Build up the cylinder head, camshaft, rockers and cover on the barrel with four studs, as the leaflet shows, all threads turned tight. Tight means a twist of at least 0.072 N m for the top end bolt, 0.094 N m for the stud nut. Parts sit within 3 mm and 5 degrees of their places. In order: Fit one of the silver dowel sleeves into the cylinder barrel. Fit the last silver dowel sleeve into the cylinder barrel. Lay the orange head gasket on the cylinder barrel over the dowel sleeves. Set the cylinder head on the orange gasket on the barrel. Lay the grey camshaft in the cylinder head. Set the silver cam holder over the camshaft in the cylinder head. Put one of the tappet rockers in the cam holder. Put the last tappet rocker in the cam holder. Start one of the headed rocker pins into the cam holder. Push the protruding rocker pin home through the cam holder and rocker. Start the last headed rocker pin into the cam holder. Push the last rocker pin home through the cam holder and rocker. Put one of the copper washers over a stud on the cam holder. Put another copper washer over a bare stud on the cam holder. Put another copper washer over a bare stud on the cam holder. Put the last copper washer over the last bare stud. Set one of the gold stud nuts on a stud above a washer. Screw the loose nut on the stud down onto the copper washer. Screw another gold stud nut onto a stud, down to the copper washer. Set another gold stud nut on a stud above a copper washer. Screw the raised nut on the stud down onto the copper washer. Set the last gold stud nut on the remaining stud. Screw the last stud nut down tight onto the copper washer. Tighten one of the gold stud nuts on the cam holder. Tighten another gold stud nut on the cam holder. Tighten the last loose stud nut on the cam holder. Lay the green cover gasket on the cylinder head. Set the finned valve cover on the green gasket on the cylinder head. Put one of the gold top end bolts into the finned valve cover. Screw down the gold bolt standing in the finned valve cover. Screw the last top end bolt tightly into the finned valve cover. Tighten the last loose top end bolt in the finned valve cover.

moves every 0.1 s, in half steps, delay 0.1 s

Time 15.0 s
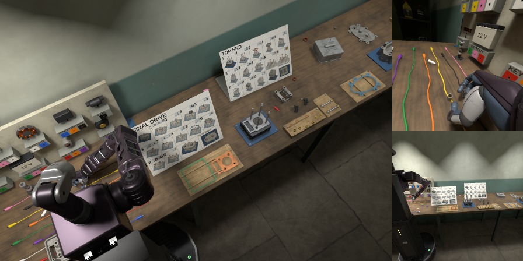C562 R339844359487587452404500527013t514522591i515557591m505537563r492534556l482533550e415761384

R479534481
R490526485
R498514492
hold
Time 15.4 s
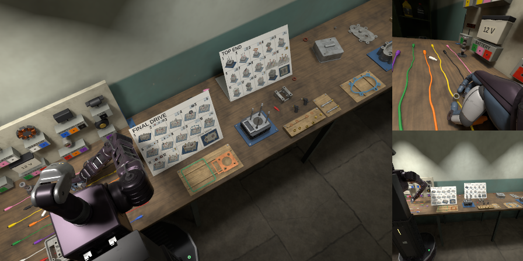C562 R336851356486587452404499527013t514522591i515557591m505537563r492534556l482533550e410766378

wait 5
R500500500
hold
R499500498
hold
Rt500505499i500495500
hold
